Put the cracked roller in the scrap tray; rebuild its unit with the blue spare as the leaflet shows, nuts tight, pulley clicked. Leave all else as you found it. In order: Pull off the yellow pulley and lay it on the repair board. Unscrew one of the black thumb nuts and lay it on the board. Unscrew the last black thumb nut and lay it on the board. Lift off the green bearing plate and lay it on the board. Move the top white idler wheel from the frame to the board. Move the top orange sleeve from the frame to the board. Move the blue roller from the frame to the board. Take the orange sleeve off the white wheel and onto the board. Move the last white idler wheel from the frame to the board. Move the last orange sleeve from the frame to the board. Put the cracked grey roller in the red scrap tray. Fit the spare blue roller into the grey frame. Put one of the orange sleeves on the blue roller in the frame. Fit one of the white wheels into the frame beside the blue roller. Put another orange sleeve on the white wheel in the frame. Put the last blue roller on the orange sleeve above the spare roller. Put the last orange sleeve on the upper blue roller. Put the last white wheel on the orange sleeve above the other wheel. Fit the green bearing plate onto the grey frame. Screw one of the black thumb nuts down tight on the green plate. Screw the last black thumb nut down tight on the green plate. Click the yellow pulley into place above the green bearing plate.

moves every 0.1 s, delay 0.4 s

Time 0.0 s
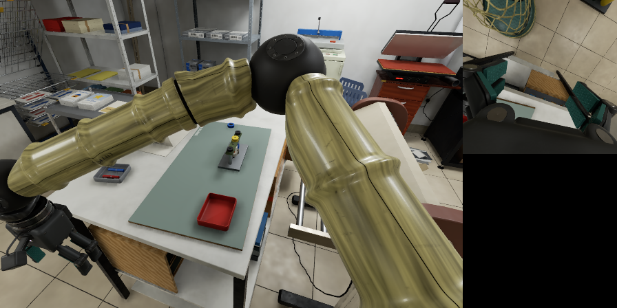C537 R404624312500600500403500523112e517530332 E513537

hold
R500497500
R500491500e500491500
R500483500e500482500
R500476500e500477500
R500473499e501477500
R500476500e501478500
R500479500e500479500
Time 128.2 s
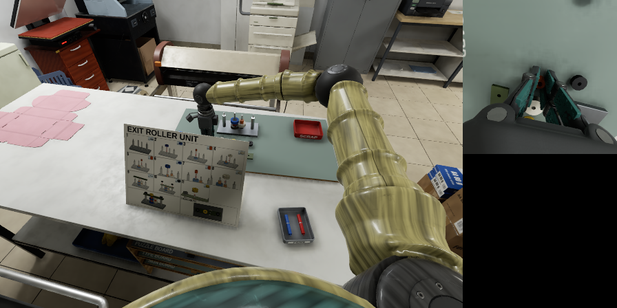C546 R472674440500600500516500599013e569577381 E476546

hold
R500495500
R500487500e504496499
R501475500e506493499
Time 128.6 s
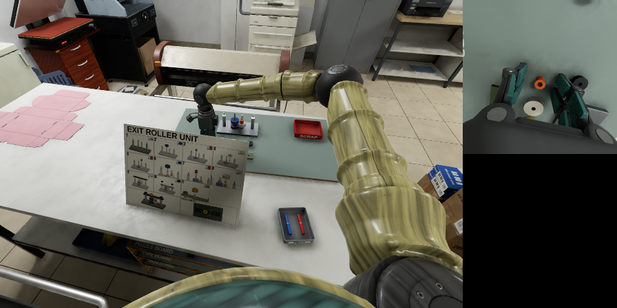C546 R472674440500600500516500599055e569577380 E476546

R502464501
R507457505
R513456510
R522463517
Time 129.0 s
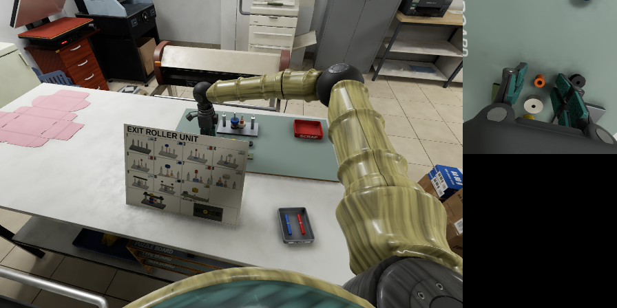C546 R472671440500600500516500599055e570576380 E476546

R530473523
R535484528
R538494529
R537499528
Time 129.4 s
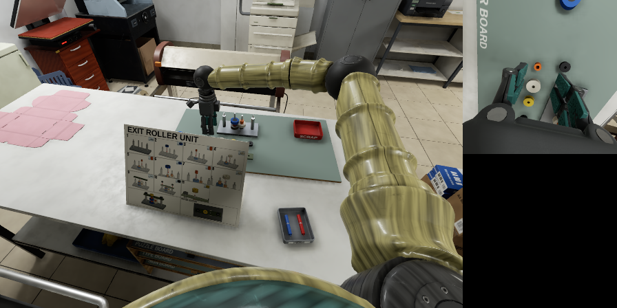C546 R475655442500600500516500599055e574569379 E476546

R534499526
R527500521
R517503513
R508504505
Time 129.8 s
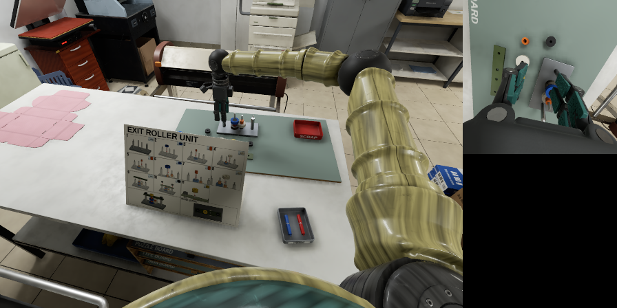C546 R490647453500600500516500599055e581567377 E476546

R502503501
R499502500
hold
hold
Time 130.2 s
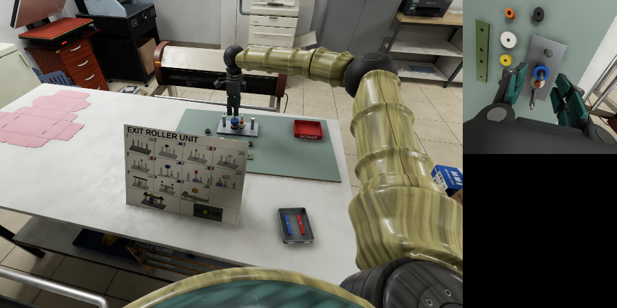C546 R502647462499600500516501599055e584568376 E476546

hold
R500510499e501508500
R499521499
R499528500
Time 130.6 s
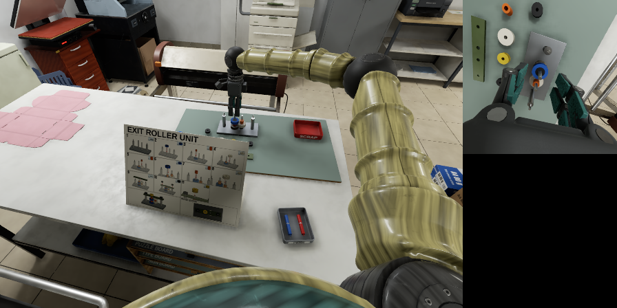C546 R503649463500600500516500599055e584568376 E476546

R499527500
R500521499
R500512499
R500506499
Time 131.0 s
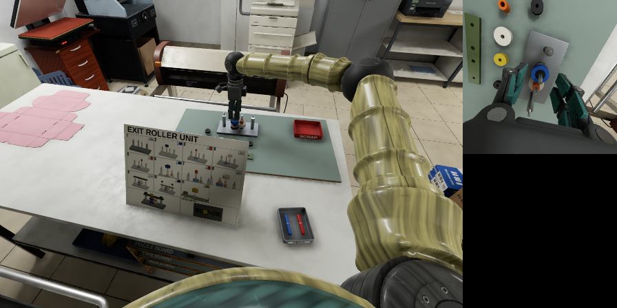C546 R503655463500600500516500599055e583571377 E476546

hold
hold
hold
hold
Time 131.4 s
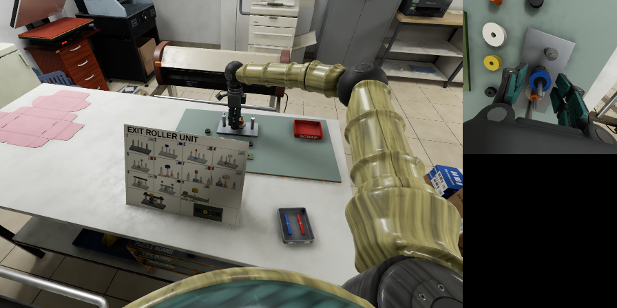C546 R503663463500600500516500599055e582575377 E476546

R500499499500500500460
R500499499500500500460
R499499499500500500460
R499499499500500500463
R499498499
R499488499
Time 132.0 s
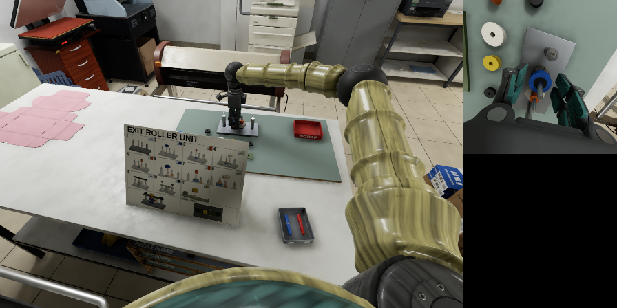C546 R503663463500600500516500599053e582575377 E476546

R499476499
R500465499
R502461497
R512469490
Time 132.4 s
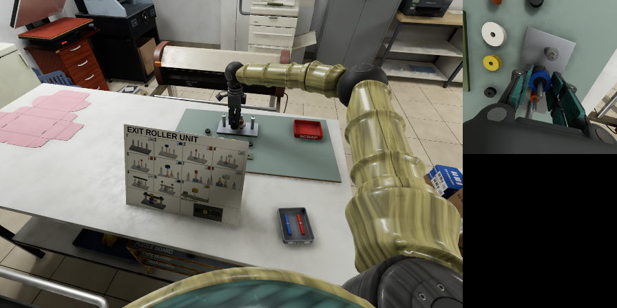C546 R503663463500600500516500599036e582575377 E476546

R525481480
R535491474
R539496471e546500480
R540500469e545503479
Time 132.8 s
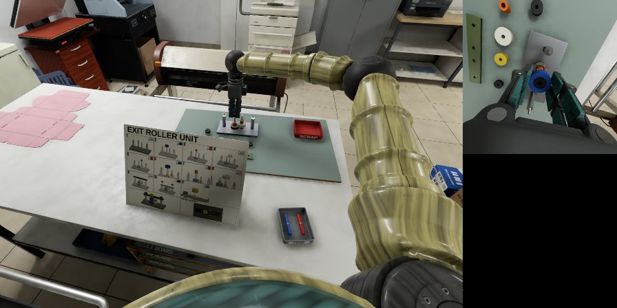C546 R503650463499600501516500599036e585569376 E476546

R539501469e545503476
R539504470
R536512472
R526527480
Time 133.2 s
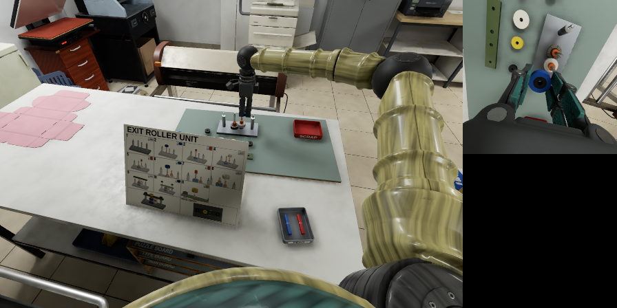C546 R517644453500600501516499599036e601566369 E476546

R514540489
R504546496
R501544499
R500534499
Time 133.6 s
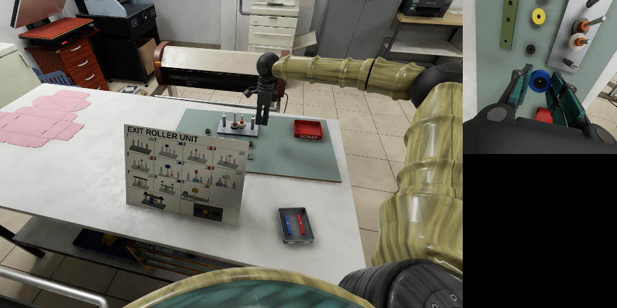C546 R533647440500600501516499599036e620568359 E476546

R500524498
R499516499e499509501
R499511500
hold
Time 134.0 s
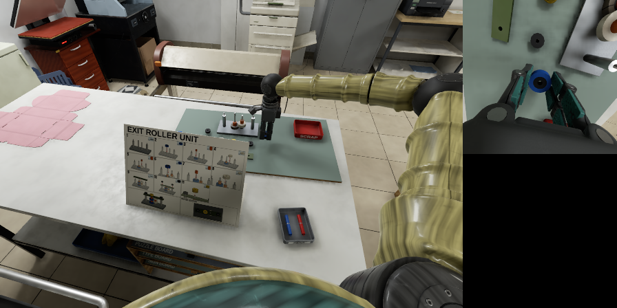C546 R537666437500600499516501599036e621573358 E476546

R499500499
hold
hold
R499500499500500500515
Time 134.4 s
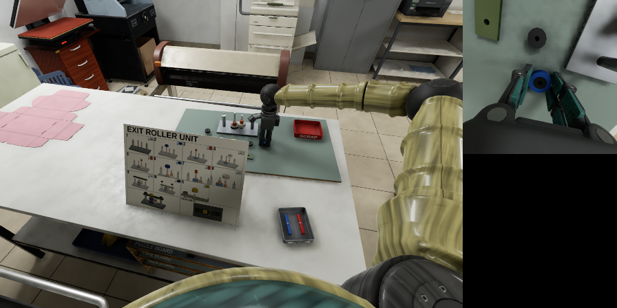C546 R538674437500600500516500599036e620576359 E476546

hold
hold
hold
R500496500
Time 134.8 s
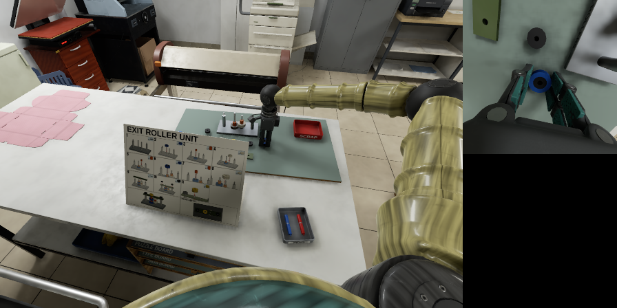C546 R537674437500600500516500599036e620576359 E476546

R500489500
R499478500
R497466501
R494458504
